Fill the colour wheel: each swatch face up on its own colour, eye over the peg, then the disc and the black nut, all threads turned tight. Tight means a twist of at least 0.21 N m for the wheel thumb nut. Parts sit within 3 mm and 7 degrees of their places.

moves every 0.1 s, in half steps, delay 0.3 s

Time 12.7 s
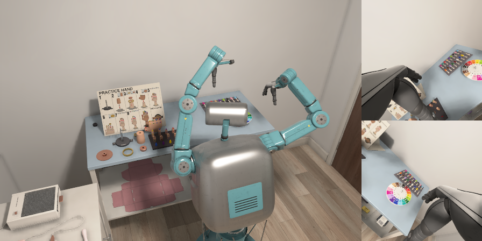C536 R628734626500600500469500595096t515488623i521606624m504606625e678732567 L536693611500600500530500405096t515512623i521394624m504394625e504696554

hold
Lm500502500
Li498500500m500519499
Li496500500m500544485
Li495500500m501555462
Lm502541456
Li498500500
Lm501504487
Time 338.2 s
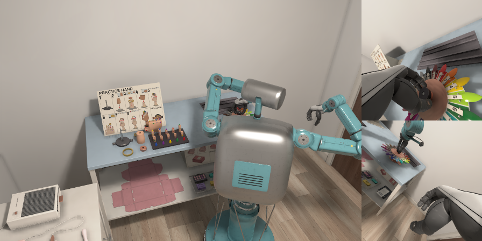C536 R694764608500600499470501595039t515520625i524575625m507574625e727754531 L594783663500600500588500453029t515475624i524431626m506431625e548715643

L499498502
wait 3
Lt500501501i499507500m500505500
Lt500501501
Lt499500500i500507500m500505500
Lt500494499i500504499m500502499
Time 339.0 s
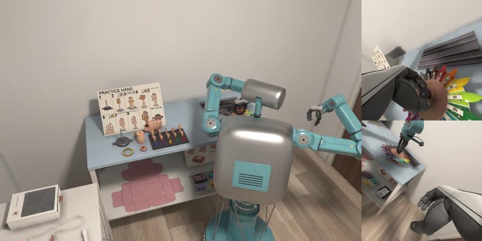C536 R694764608500600499470501595039t515520625i524575625m507574625e727754530 L593783663500600500588500453030t516476624i524431626m506431625e547715643

Lt501483496i499508497m500506497
Lt502473492i498513495m499511495
L501500498500522500500t503471490i497515494m499513494
L500500500500564500500t503471490i497516494m499514494e464482495
L500500500500598500500t503472490
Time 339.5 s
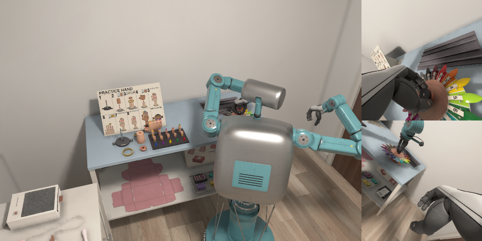C536 R694764608500600499470501595039t515520625i524575625m507574625e727754530 L593783663500600500588500453025t515475624i524436626m506435625e547715643

L500500500500612500500
L500500500500614500500m500513495e405502496
L500500500500614500500
L500500500500614500500
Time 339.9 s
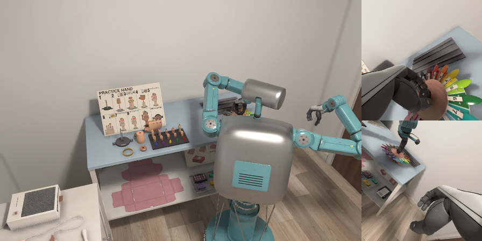C536 R694764608500600500470500595039t515520625i524575625m507574625e727754530 L594783663500600500562500422022t515474624i524436625m505436625e540713642

L500500500500614500500e393534486
L499500502500610500500
L499500502500600500500e430528482
L499500502500592500500
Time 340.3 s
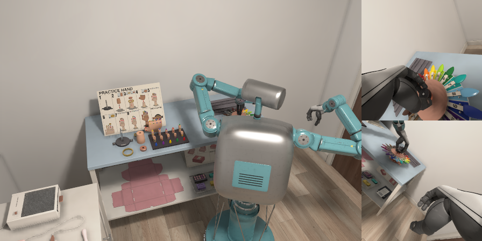C536 R694764608500600499470500595039t515520625i524575625m507574625e727754530 L594783663500600500483500401022t516474624i524436625m505436625e518716642

L499500502500588500500
L501500503498584499500
L501500503498582499500e494570520
L501500503498590499500e513596531
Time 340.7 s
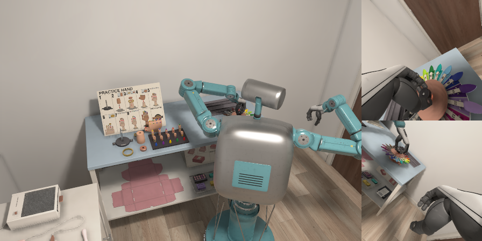C536 R694764608500600500470500595039t515520625i524575625m507574625e727754530 L594783663499600501420499440022t516473624i524436625m505436625e503721638

L501500503498600499500t500472490
L501500503497608501500
L499500502499612502500
L499500502498614499500
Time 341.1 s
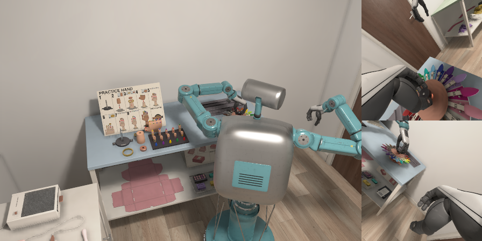C536 R694764608500600499470501595039t515520625i524575625m507574625e727754530 L594783663499600501400499499022t517474624i524436625m505436625e502735642

L502500501497608501500e603504523
L502500501499572502500t498473490i497517494
L502500501499530502500
Lt494473490m501511495
